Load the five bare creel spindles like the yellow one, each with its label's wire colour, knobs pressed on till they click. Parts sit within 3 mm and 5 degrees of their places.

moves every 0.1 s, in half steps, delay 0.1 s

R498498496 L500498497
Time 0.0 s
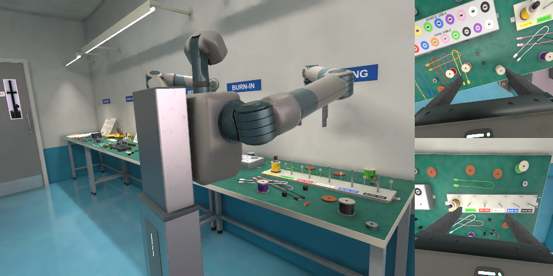C510 R630546555500600500556500417128e617497472 L508550609500600500556500417128e424471602

R495510482500502500500
R493526458500506500500
R490550427500516500500
R486568401500528500460 L498496496
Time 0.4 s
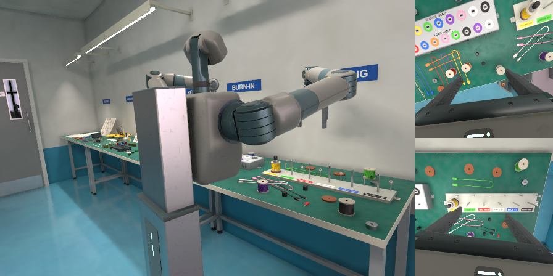C510 R629548552500600500554500416128e619498470 L508550610500600500556500417128e424471603

R484580386501538501460
R481586377501546501479
R481586377501550501500
R480586379499552501500
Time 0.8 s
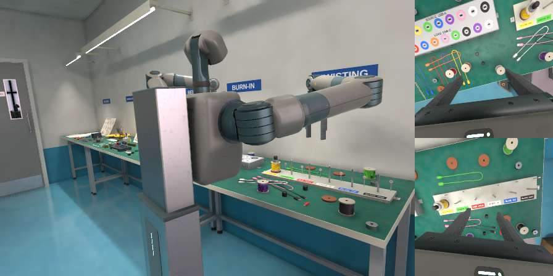C510 R627561535501600500536500407078e629505453 L508549609500600500556500417128e424471603

R480584382499552501500
R480584382499552501500
R482586380500552503500
R481590377500550503500
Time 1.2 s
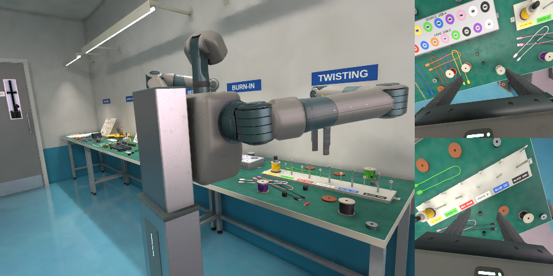C510 R624574516501600500508500400078e635512434 L508550609500600500556500417128e424471603

R482596380500544503500
R482604386500538500500
R483612401499528501500e498558412
R485620420e495558427
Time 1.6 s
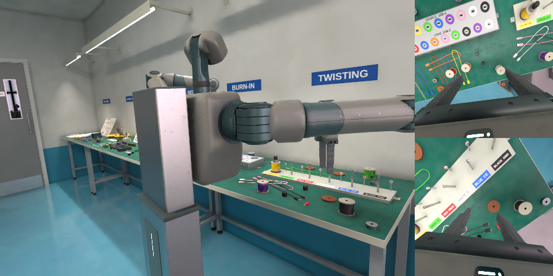C510 R622590498501600500484501401078e636521416 L508550609500600500556500417128e424471603

R490610444
R492592465500502500500
R497562480
hold
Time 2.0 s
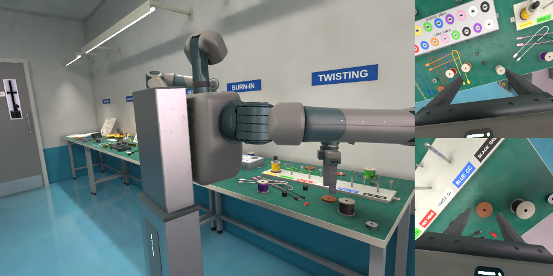C510 R620607489500600500479500402078e636530406 L508550609500600500556500417128e424471603

R498512496
hold
hold
hold
hold
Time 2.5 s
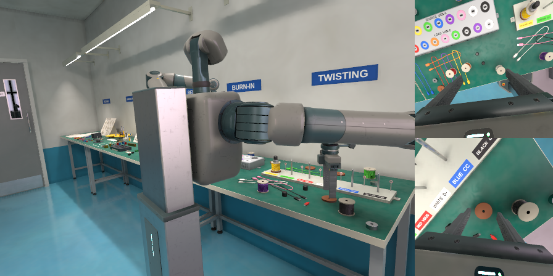C510 R620610489500600500479500402078e635532406 L508550609500600500556500417128e424471603

hold
R500498497
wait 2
R500516497
R500532497
R498538496
R499530499
R499518499
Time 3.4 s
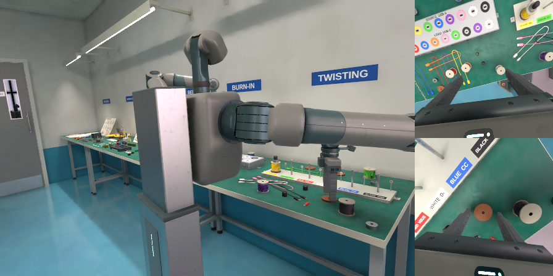C510 R620614489500600500479500402078e635535406 L508550609500600500556500417128e424471603

R499510499
hold
hold
hold
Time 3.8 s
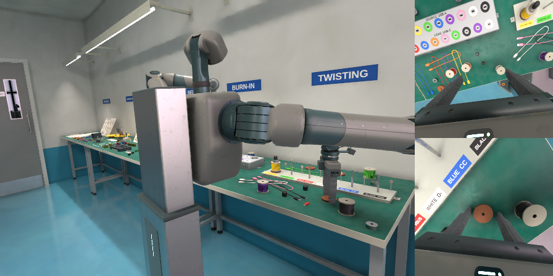C510 R620617489500600500479500402078e635536406 L508550609500600500556500417128e424471603

R500498497500500500460
R500498497500500500460
R500498497500500500460
R499498499500500500490
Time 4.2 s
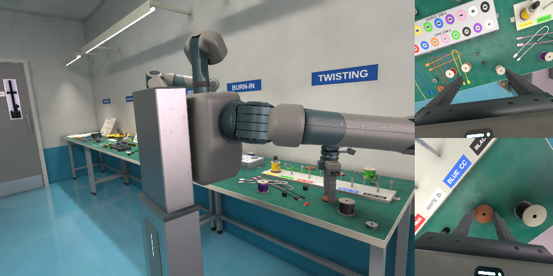C510 R620617488500600500479500402055e635536406 L508550609500600500556500417128e424471603

R499498499500500500490
R499498499500500500490
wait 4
R499472499
R500442500
R503404503
R504384510500498500500
